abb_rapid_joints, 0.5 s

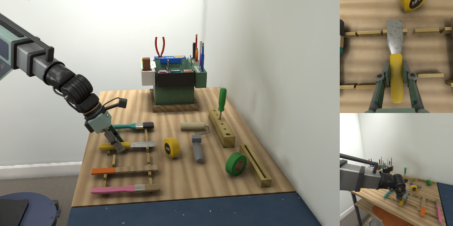R joints 39 71 48 46 25 -49 -53, 570 -330 22, 50 0 -86, 1 -100 0, 25. Torso joints 691. Base. Camera 644 -1292 560, 8 91 -41, 100 -9 0
MoveAbsJ [39.2,70.8,47.9,46.2,25.0,-49.4,-52.9], vmax, fine, tool0;
g_MoveTo 25.2;
Set_torso [691.2];
Set_base [0.0,0.0,0.0];

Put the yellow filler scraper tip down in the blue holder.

MoveAbsJ [38.9,73.1,44.3,42.7,24.4,-51.9,-50.3], vmax, fine, tool0;
g_MoveTo 0.0;
